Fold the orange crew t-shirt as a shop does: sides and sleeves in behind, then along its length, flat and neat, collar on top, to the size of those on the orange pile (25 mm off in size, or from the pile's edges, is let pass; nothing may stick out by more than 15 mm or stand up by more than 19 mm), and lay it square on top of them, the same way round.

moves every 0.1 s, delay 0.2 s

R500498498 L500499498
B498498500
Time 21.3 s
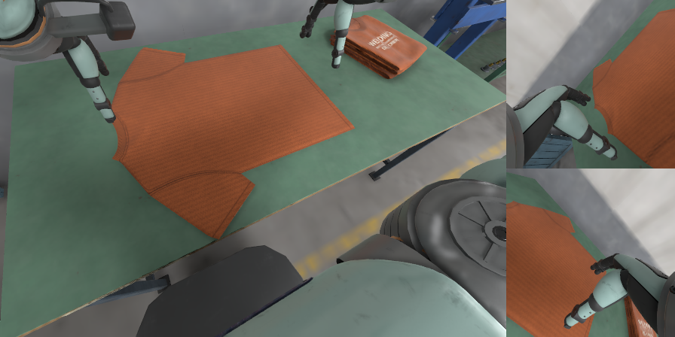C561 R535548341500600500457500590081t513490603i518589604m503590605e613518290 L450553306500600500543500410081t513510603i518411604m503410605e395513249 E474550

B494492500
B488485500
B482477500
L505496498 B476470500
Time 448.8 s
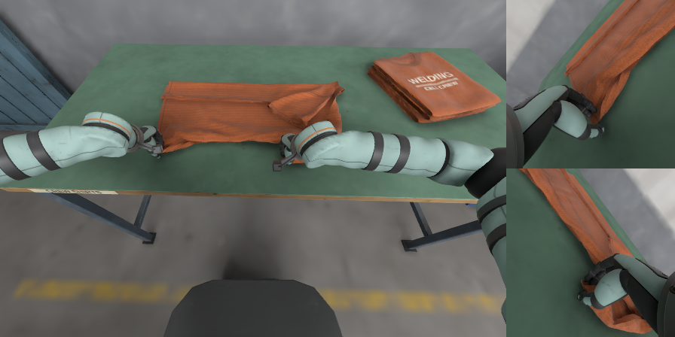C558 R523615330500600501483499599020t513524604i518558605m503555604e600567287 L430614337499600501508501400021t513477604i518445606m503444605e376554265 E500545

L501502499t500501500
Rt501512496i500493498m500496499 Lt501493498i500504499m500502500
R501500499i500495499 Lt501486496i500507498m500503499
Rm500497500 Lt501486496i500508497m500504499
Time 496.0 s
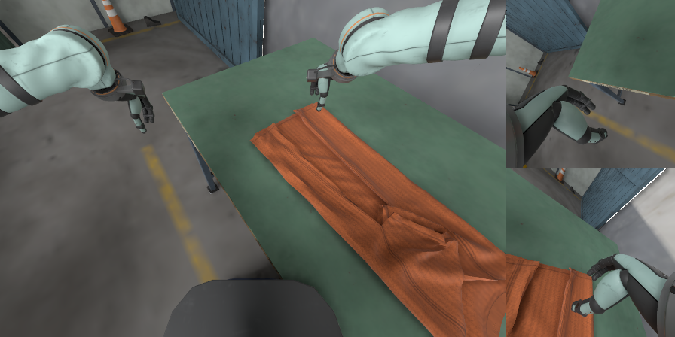C558 R542584357501600498493502600052t513507605i518572605m504572605e594512285 L436591341501597475510475404040t513487604i518434605m503434605e384544277 E500545

R508504517500493500500t500499500i500501500m500501500 L545500503503497500500t500503500i500498500m500498500
R508504517500493500500 L546500504503497500500m500498500
R507505517500493500500 L546500504503497500500t500502500i500498500m500498500
R506506517500493500500 L545500503503497500500t500502500i500498500m500498500
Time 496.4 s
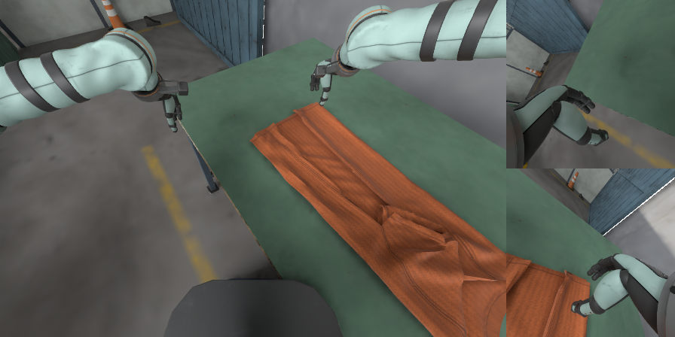C558 R545586365501600497484503599053t512507605i518572605m504572605e593518288 L454592343502598479514479403045t513489604i518432605m504432605e396545288 E500545

R506505516500493500500t500499500 L543500503504498500500t500502500i500498500m500498500
R506505515500493500500 L542500504504497500500t500502500i500498500m500498500
R506506514500493500500i500501500m500501500 L540500504504497500500t500502500i500498500m500498500
R506506513500493500500 L537500503504497500500t500502500i500498500m500498500
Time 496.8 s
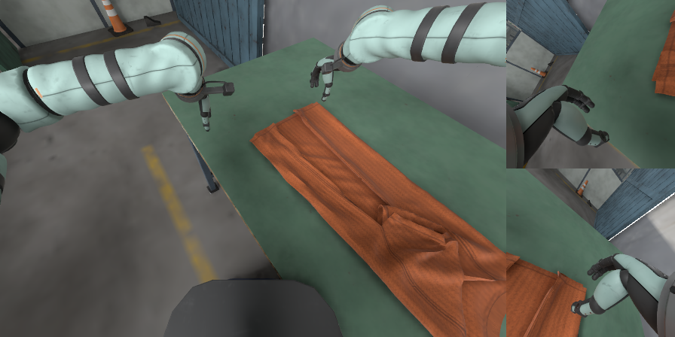C558 R548590373501600496472504596054t512506605i518572605m504572605e592525291 L475593345502599485519485403049t512492604i518430605m504430605e411545296 E500545

R504506511500493500500 L533501503503497500500t500502500i500498500m500498500
R503506508500493500500 L528501503503497500500t500502500i500498500m500498500
R503506506500494500500 L524501502503498501500
R503507505500495500500 L522503502503498500500
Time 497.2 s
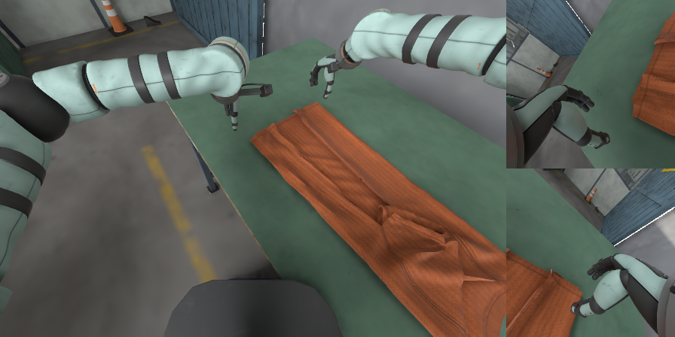C558 R550593379502600495462505592055t512506605i518573605m504573605e590532294 L490594348502599489524489404053t512494604i518428605m503428605e425545301 E500545

R502508504500496500500 L520506502
R501510503500496500500 L518509503502499500500
R501512503500497499500 L517512503
R501512502501497500500 L515514502501499500500
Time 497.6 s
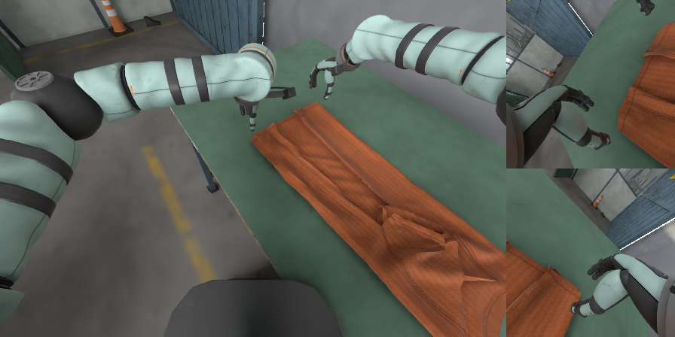C558 R552597381502600495456505590055t512506605i518573605m504573605e588538295 L499596349502600492526492404055t512494604i518427605m503427605e435547302 E500545

R501513501501497500500 L513514501502499500500
R500512501500497500500 L510513501502499500500
R500511500500497500500 L505512500501499500500
R499510499 L502511499
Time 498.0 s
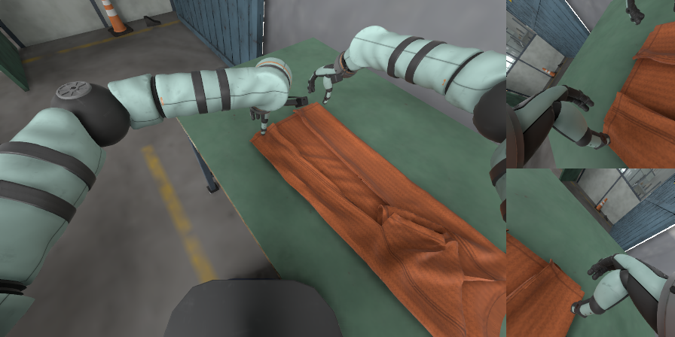C558 R552604383502600495452505587055t512506605i518573605m504573605e585544297 L505603351501600494528494404055t512494604i518427605m503427605e442551302 E500545

R499510498 L500510499
R499509498 L498510499
R499509498 L499509498
R499506498e493505502 L499507499
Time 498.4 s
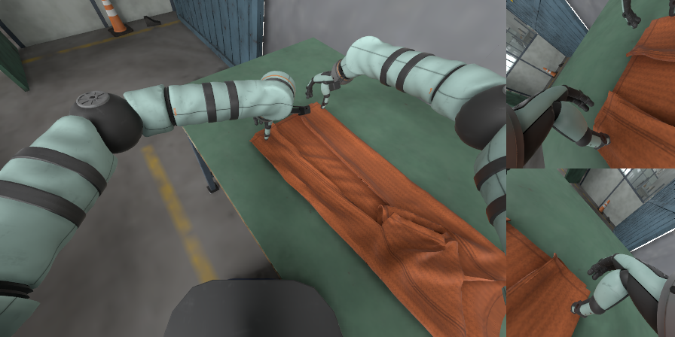C558 R552609383502600495450505586055t512506605i518573605m504573605e584548297 L506609351501600494528494404055t512494604i518427605m503427605e443555301 E500545

R499503498 L499504499
R499500498 L499501498
hold
hold
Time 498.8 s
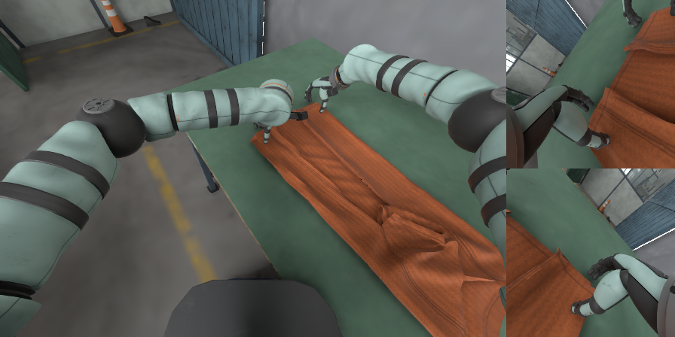C558 R552612383502600495450505586055t512506605i518573605m504573605e584549297 L506612351501600494528494404055t512494604i518427605m503427605e444556301 E500545

hold
hold
R498498497
R497497497 L498498499
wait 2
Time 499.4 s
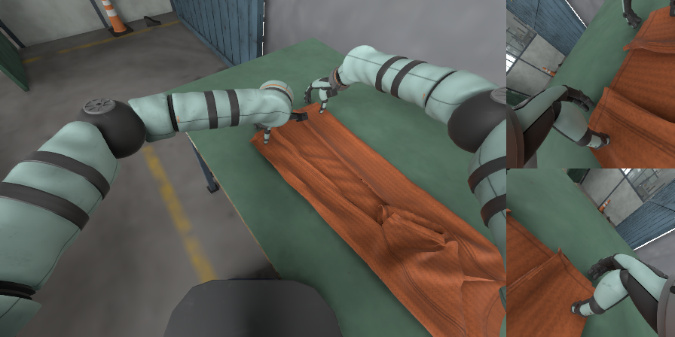C558 R552612383502600495450505586055t512506605i518573605m504573605e584548297 L506612351501600495528494404055t512494604i518427605m503427605e443556301 E500545

L499499499
R499500498 L499501499
R499503498 L499504499
R499505498 L499506499
R499505498 L499506498
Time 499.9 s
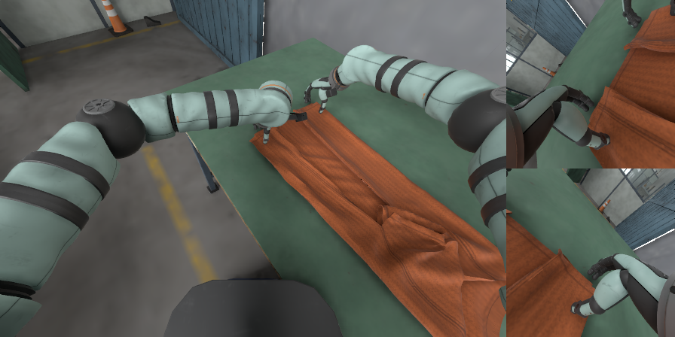C558 R552613383502600495450505586055t512506605i518573605m504573605e583549297 L506613351501600495528494404055t512494604i518427605m503427605e443557301 E500545

R499503498 L499506498
R500503498t501499500 Lt500501500
L499504499i499500500m500500501
R500502499 L499503499
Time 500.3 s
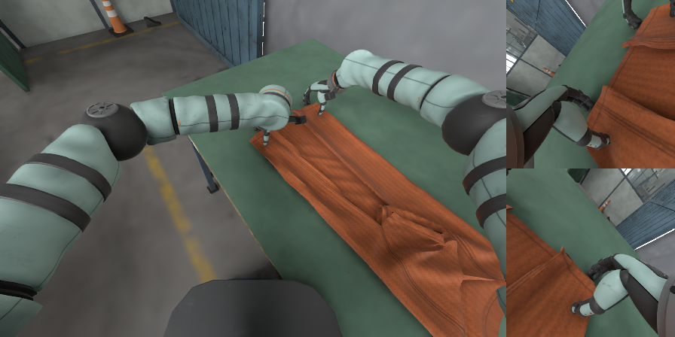C558 R552615384502600496450505586055t512506605i518573605m503574605e583551298 L506614352501600496528496404056t512494604i518426605m504426605e444558302 E500545

Lt501501500
Rm500500501
R500501498t501499500
hold
R499501499 L499502499
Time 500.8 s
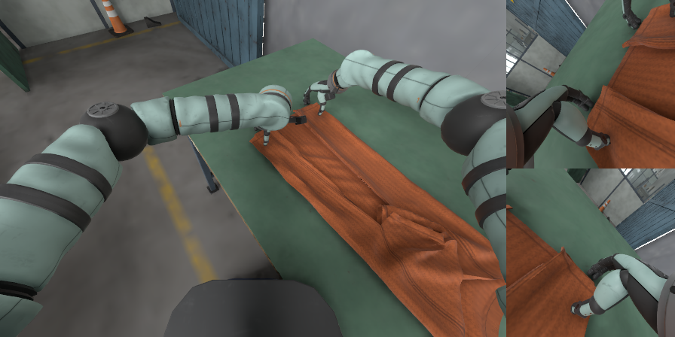C558 R552614384502600496450505586056t512505604i518573605m504574605e583550298 L506614352501600496528496404056t513495604i518426605m503426605e444558302 E500545

Rt501499500
Lm500500501
R500501498 Li500500501
Rm500501501
hold
Rt501500500m500501500 Lm500500501
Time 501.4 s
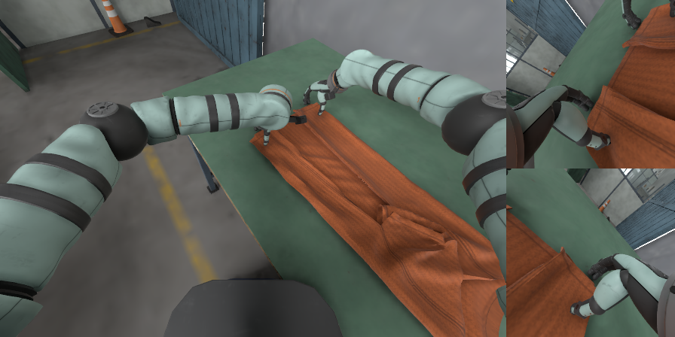C558 R552614384502600496450505586056t513504604i518573605m504573605e583550298 L506614352501600496528496404056t513495604i517426606m503426605e444558302 E500545

Rm500502500 L499503499500500500500
R500501498501500500500 L499503499501500500500t500500501
R500501498503500501500 L499502499502500501500m500500501
R500501498503500502500 L499502499502500501500i501500500
R500501498503500502500t500502500i500499500 L499503498502500501500t500498500i500500499m500501500
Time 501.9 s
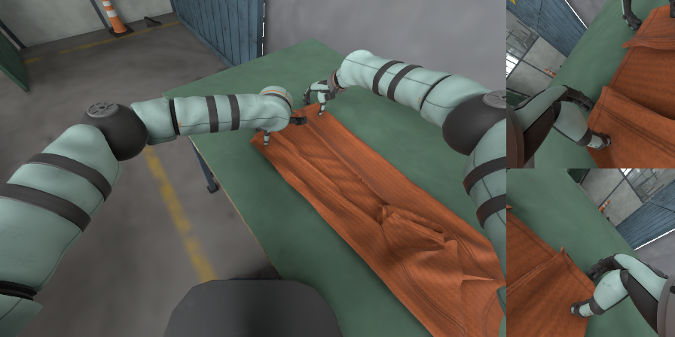C558 R552614383502600497450503586057t513505604i518573605m504574605e585550297 L506614352501600498528498404056t513496605i517427606m503427606e444558302 E500545

Rt500508500i500495500m500497500 Li500501499m500502499
R500502498t500503500i500498500 L499503499501500500500i500501499
Rt500508500i500496500 Lt500497500i500501500m500503499
Rt500502500i500499500m500499500 Lt500501500i500501500m500501500
